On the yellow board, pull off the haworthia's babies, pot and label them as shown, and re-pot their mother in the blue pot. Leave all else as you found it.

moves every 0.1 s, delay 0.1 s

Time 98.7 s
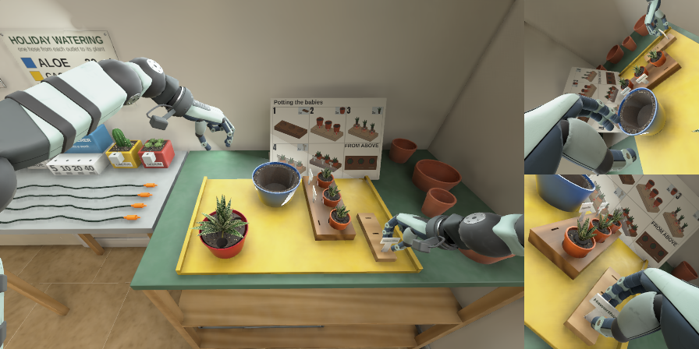C540 R578617325481598500500500600017t512524605i520554606m506554605r492534555e622576246 L470571366509599507406510468036t513485604i520436605m505436605r492466555e422533286

Rt500506500i500494500m500495500
Rt500506500i500494500m500495500
Rt500506500i500494500m500494500
Rt500503499i500497499m500498499
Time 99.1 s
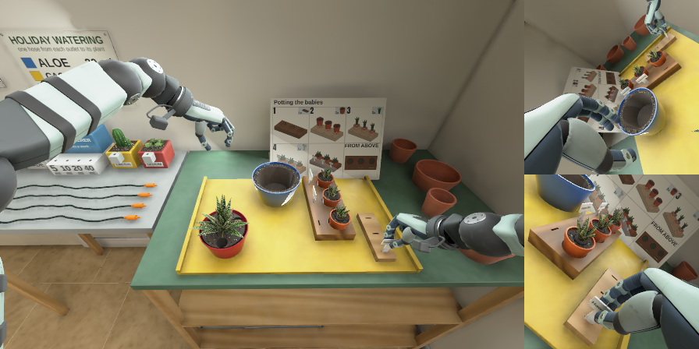C540 R578617325481598500500500600002t512532605i520546606m505547606r492534555e622576246 L470571366509599507406510468036t513485604i520436605m505436605r492466555e422533286

Rt502517493i498491496m499493496r500500499
Rt505531482i496484492m499487491r500500497
Rt507540472i495481489m499482488
Rt507538473i495481488
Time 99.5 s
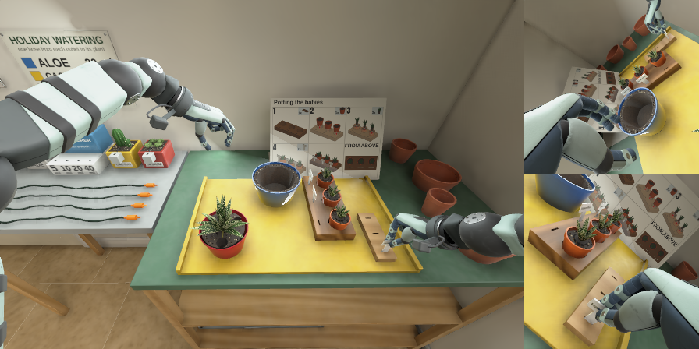C540 R578617325481598500500500600000t512535605i519543606m504544605r492534554e622576246 L470571366509599507406510468036t513485604i520436605m505436605r492466555e422533286

R499492499t507538474i495479487m500481488r500500498
R499479499r500500498
R491471496500495500500i494479488r500500498
R477472490501487501500
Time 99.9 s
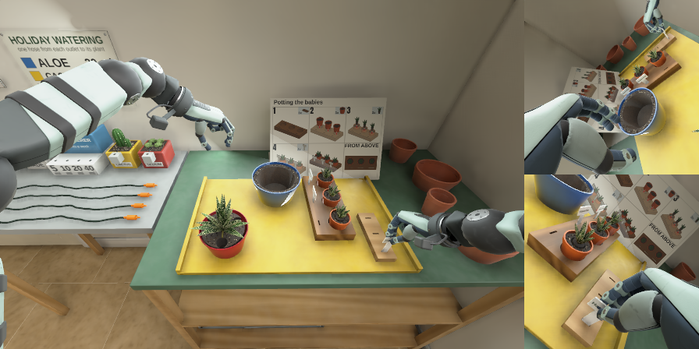C540 R578614325481598500500500600000t512536604i520544605m505545605r492534552e622574246 L470571366508599507406510468036t513485604i520436605m505436605r492466555e422533286

R465478486501479501500i494480489r500500498
R459485485501474501500
R459490488501472502500
R463493493502472503500r500501498
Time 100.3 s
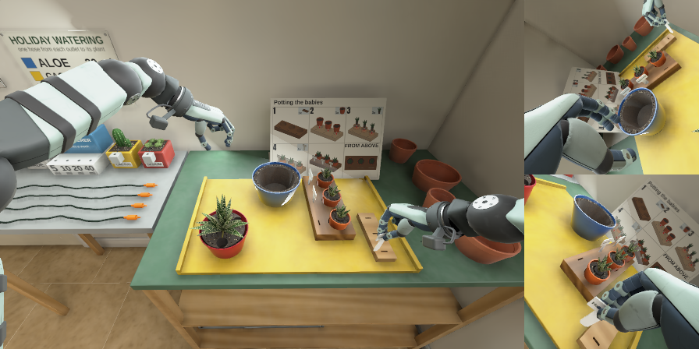C540 R565604321481598496473498596000t512536604i520544605m505545605r492534549e621569249 L469571366509599507406510468036t513485604i520436605m505436605r492466555e422533286

R469496499502472503500
R473497504502472502500
R476499509501472502500e490483525
R479501514501472502500i494479488r500501500
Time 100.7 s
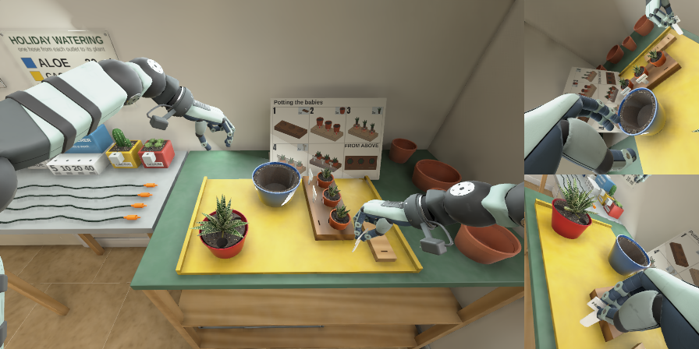C540 R552602320480598491437495577000t512536604i520543605m505545605r492535547e619563254 L470571366508599507406510468036t513485604i520436605m505436605r492466555e422533286

R481504521502472502500
R482505528502472502500
R483507534502473502500
R485509539502474502500
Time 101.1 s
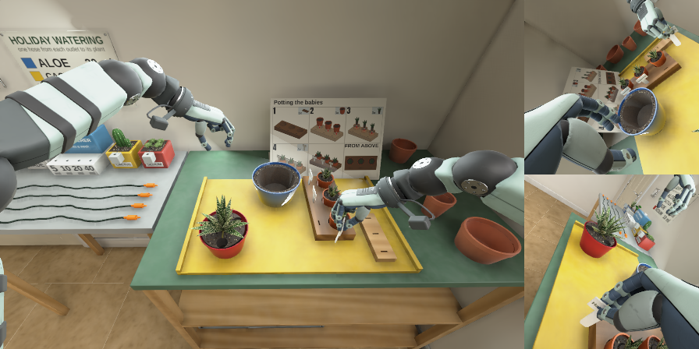C540 R544603329483597485411491544000t512536604i520544605m505545605r492536547e611555269 L470571366508599507406510468036t513485604i520436605m505436605r492466555e422533286

R488510537502477502500
R491508530501483502500
R495504519501490501500
R498501507501496500500
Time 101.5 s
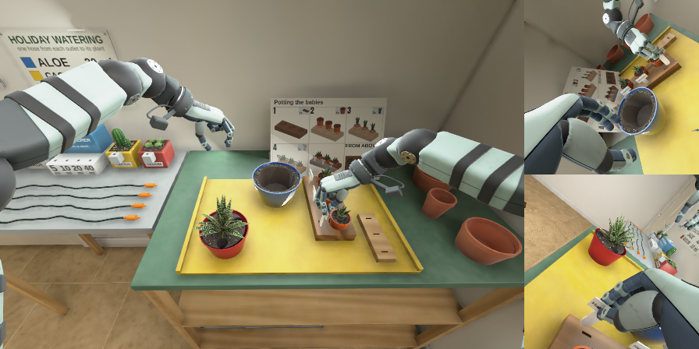C540 R539607344486597482401488513000t512536604i520544605m505545605r492536547e595550287 L470571365509599507406510468036t513485604i520436605m505436605r492466555e423533286

hold
hold
R500499499
hold
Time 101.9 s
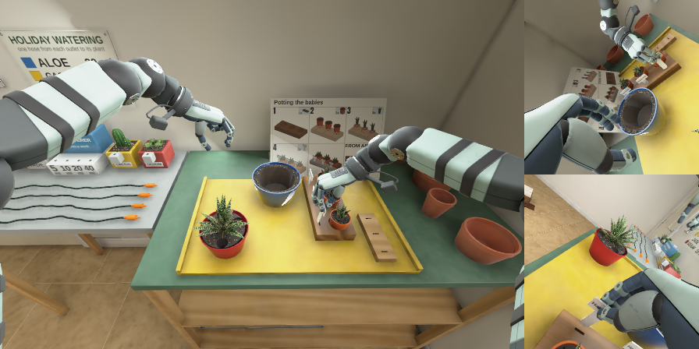C540 R538607346487597482401488509000t512536604i520544605m505545605r492536547e592550290 L470571365509599507406510468036t513485604i520436605m505436605r492466555e422533286

hold
R500500500
hold
hold
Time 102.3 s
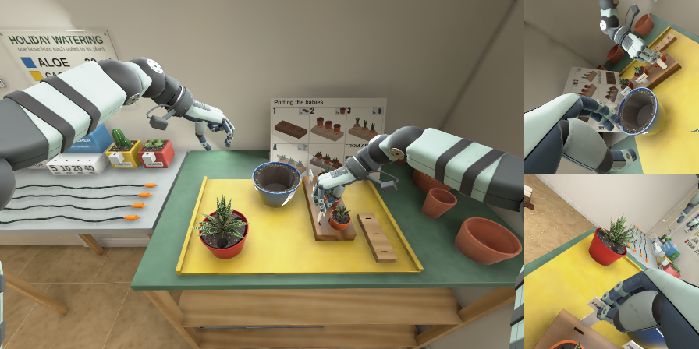C540 R538608347487597482401488509000t512536604i520544605m505545605r492536547e592550290 L470571365509599507406510468036t513485604i520436605m505436605r492466555e422533286

hold
R500500499500500499500
R500501498501500497500
R500501498501499496500
R500501498500499496500
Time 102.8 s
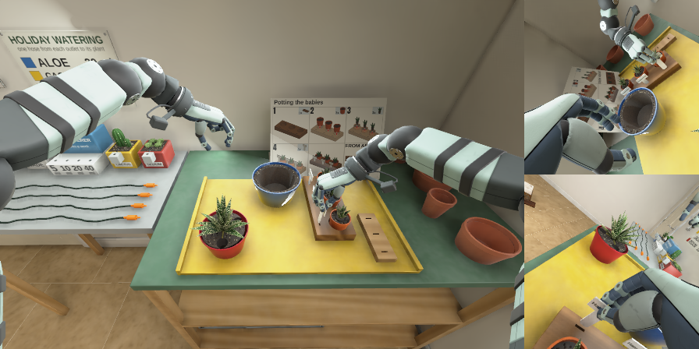C540 R539608347489598483401491509000t512536604i520544605m505545605r492536547e591549290 L470571365509599507406510468036t513485604i520436605m505436605r492466555e422533286

R500501499500499497500
hold
R500501499
R500503499
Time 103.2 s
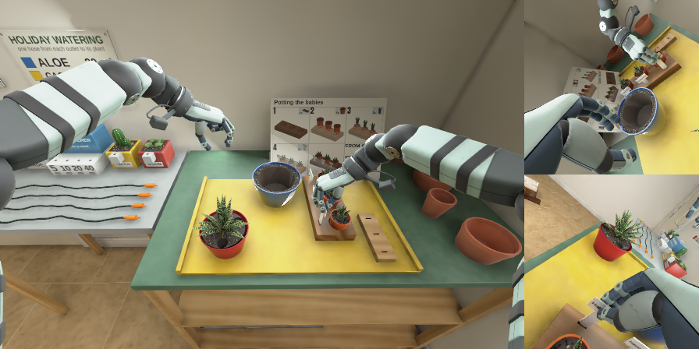C540 R539609347493598482400494508000t512536604i520544605m505545605r492536547e589548291 L470571365509599507406510468036t513485604i520436605m505436605r492466555e422533286

R500504498
R499505498
R499499499
hold
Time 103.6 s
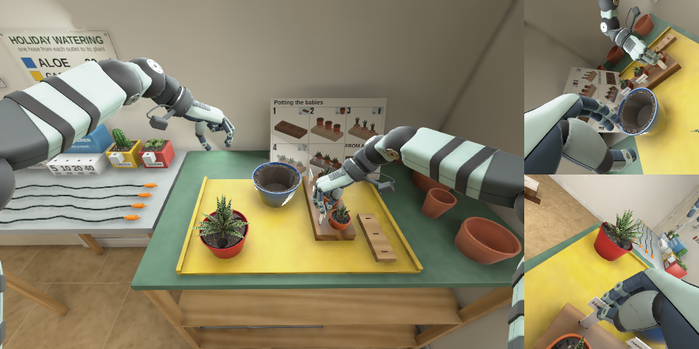C540 R539610347492598483400494507000t512536604i520544605m505545605r492536547e590549291 L470571365509599507406510468036t513485604i520436605m505436605r492466555e422533286

hold
hold
hold
hold
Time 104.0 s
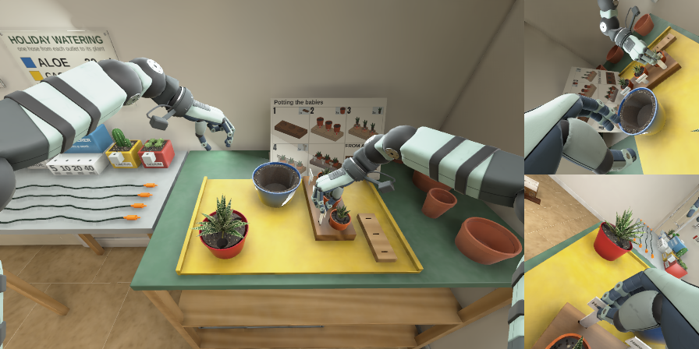C540 R539610347493598482400494508000t512536604i520544605m505545605r492536547e589548291 L470571365509599507406510469036t513485604i520436605m505436605r492466555e422533286

hold
R499498499
R499497498
R499499498
R499503498
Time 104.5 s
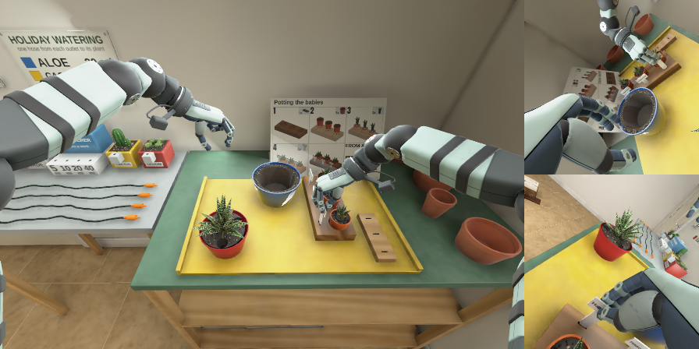C540 R539609347493598482400494508000t512536604i520544605m505545605r492536547e589548291 L470571365509599507406510468036t513485604i520436605m505436605r492466555e422533286

R500505499
R500505499
R500505499
R499506499
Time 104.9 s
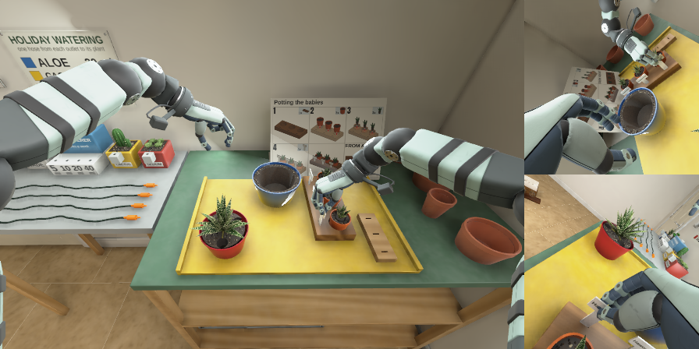C540 R539611347493598482400494508000t512536604i520544605m505545605r492536547e590549291 L470571365509599507406510468036t513485604i520436605m505436605r492466555e422533286

R499506499
R500505498
R500505498501500500500
R500505499
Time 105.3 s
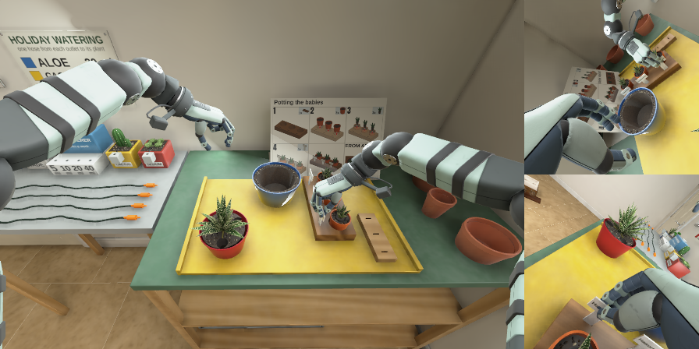C540 R539614346493598482400494508000t512536604i520544605m505545605r492536547e590550291 L470571365509599507406510468036t513485604i520436605m505436605r492466555e422533286

R499503499t507537475i494478487
hold
hold
hold
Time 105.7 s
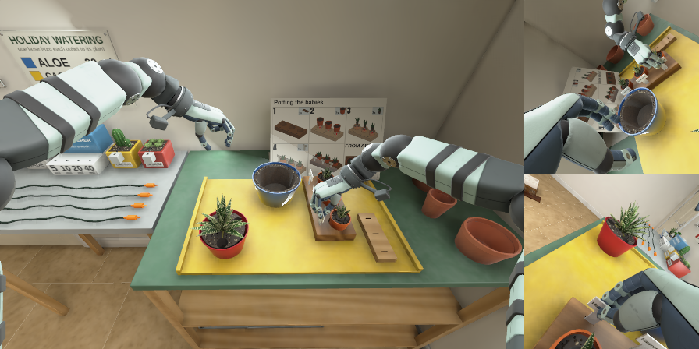C540 R539615347493598483400494508000t512536604i520543605m505545605r492536547e590551291 L470571365509599507406510468036t513485604i520436605m505436605r492466555e422533286

hold
Rt506533480i495481490m499484490
R500500499t502515494i498492497m500493497
Rt500499500i500501500m499500500
Rm500501500
hold
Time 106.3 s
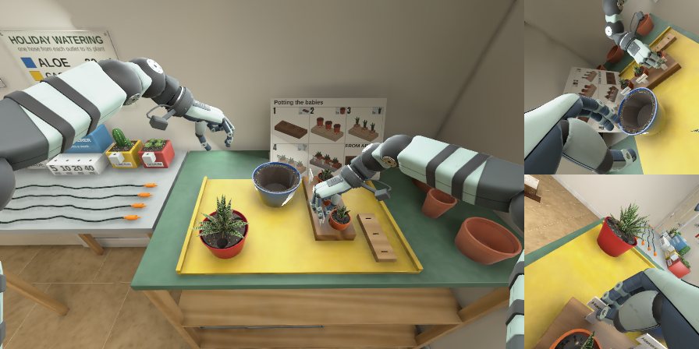C540 R539615347493598483400494508000t512534604i520545606m505546605r492536547e590551291 L470571365509599507406510468036t513485604i520436605m505436605r492466555e422533286

Rt500500499i500501500m500501500
Rt500499500i500502500m500502500
Rt500494500i500506500m500506500r500499502
Rt500491500i500507500m500508500r500499504
Rt500493500m500505500r500498505
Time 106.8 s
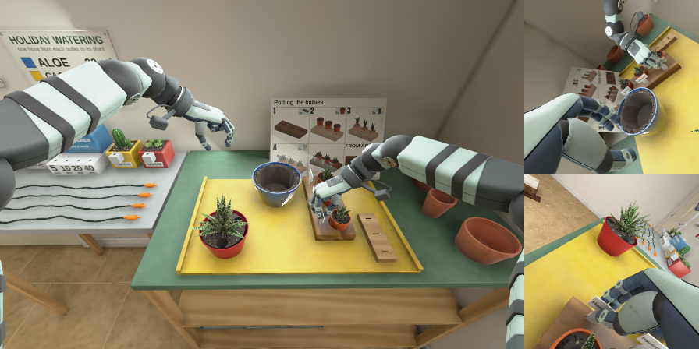C540 R539615347493598483400494508004t512532604i520548606m505549605r492535548e590551291 L470571365509599507406510468036t513485604i520436605m505436605r492466555e422533286

Rr500499505
Rr500499504
R500498499r500500503
R498487500501499500500t500496500i500504500m500504500
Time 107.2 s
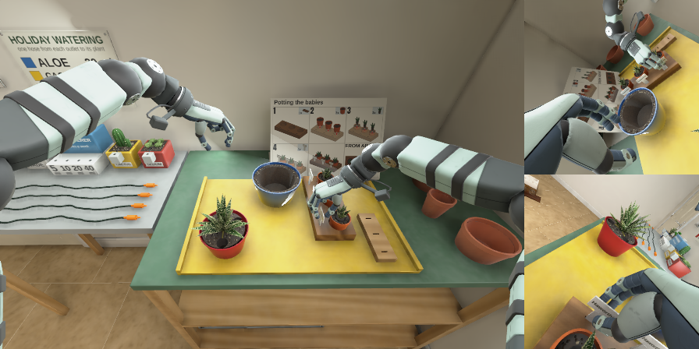C540 R539615347493598483400494508016t512525604i520553606m505554605r492534554e590551291 L470571365509599507406510468036t513485604i520436605m505436605r492466555e422533286

R495474500502496500500t500493500i500508500m500507500
R484468496506489501500t500490500i500510500m500510500
R473471490510481502500t501489500i500511500m500511500
R467474487512476503500t501488500i500511500m500511500
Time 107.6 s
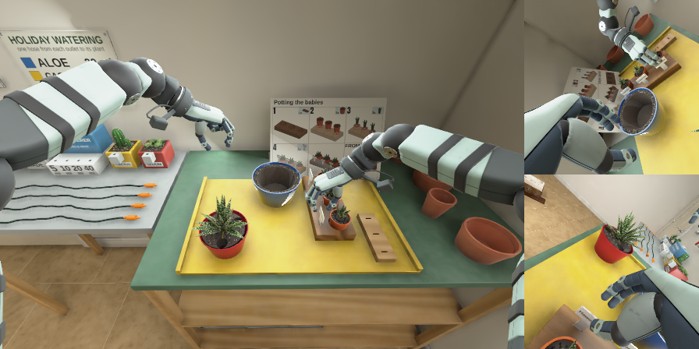C540 R536607347493599487400493500029t512519604i520560606m505560605r492534555e588546291 L470571365509599507406510468036t513485604i520436605m505436605r492466555e422533286

R466477486512475503500
R468482487512475503500t500495500
R470487488512475504500
R472491488513475504500
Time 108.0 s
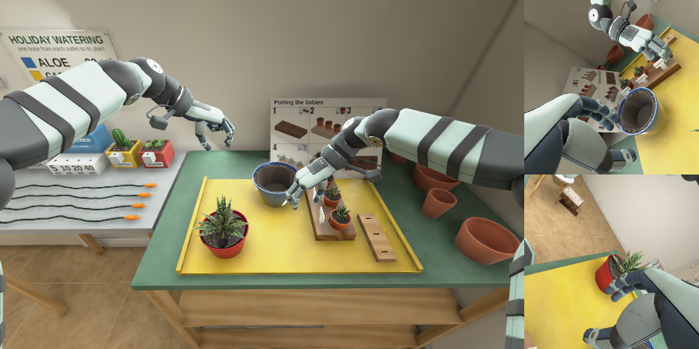C540 R523597342492600502407493464050t513508604i520571606m505571605r492534555e581539291 L470571365509599507406510468036t513485604i520436605m505436605r492466555e423533286

R474494488513476504500
R475497489513476503500
R476499489512476503500
R474500489512475503500
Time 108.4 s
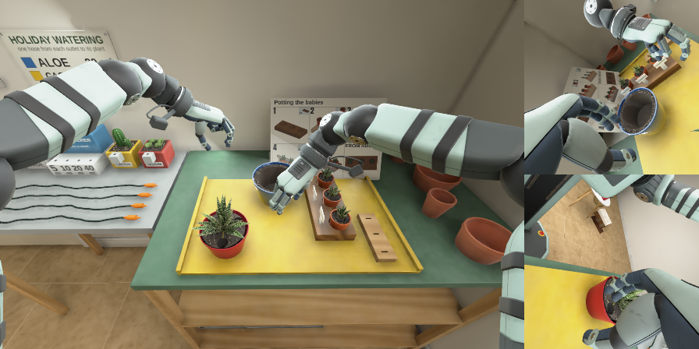C540 R511595338484597516426499432051t513507604i520571606m505571605r492534555e574535291 L470571365509599507406510468036t513485604i520436605m505436605r492466555e423533286

R473500489512475504500
R471500488512475504500e478496504
R469500487513476503500e476496503
R468500487513476503500e474494501
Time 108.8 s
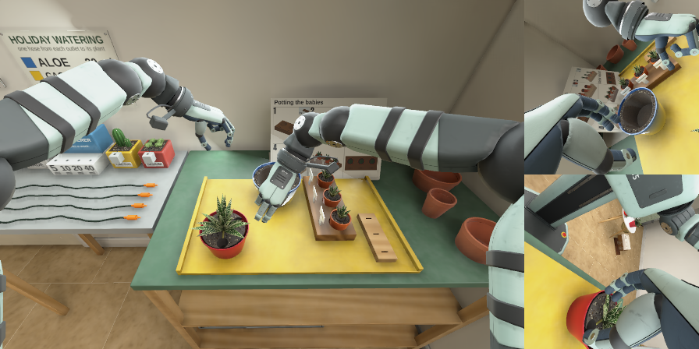C540 R499595334471592525456510411051t513507604i520571606m505571605r492534555e566531291 L470571365509599507406510468036t513485604i520436605m505436605r492466555e423533286

R468500488512477503500e472493499
R473500490509482503500e475493498
R480500492507487502500e480495497
R490499495504493501500e488498499
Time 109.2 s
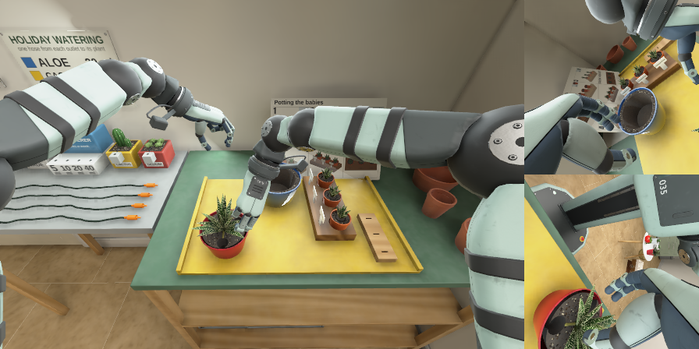C540 R485595330459587529485525404051t513507604i520571606m505571605r492534555e555528291 L470571365509599507406510468036t513485604i520436605m505436605r492466555e423533286

Re495500500
hold
R501500499
hold
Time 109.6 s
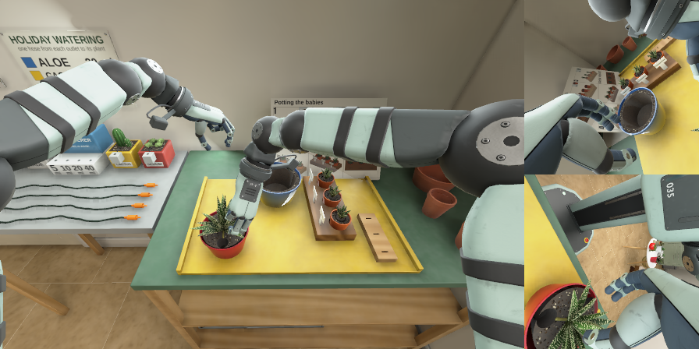C540 R483595329457585529491528405051t513507604i520571606m505571605r492534555e552527290 L470571365509599507406510468036t513485604i520436605m505436605r492466555e423533286

hold
hold
R501499498
hold
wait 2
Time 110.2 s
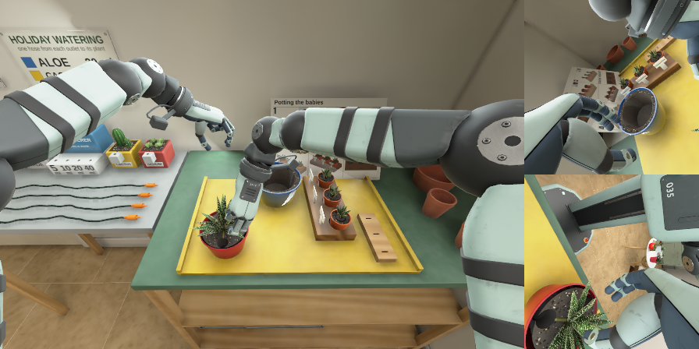C540 R482595329457585529491528404051t513507604i520571606m505571605r492534555e552527290 L470571365509599507406510468036t513485604i520436605m505436605r492466555e423533286

R496508502500499501500
R492515505
R490519506
R490517505
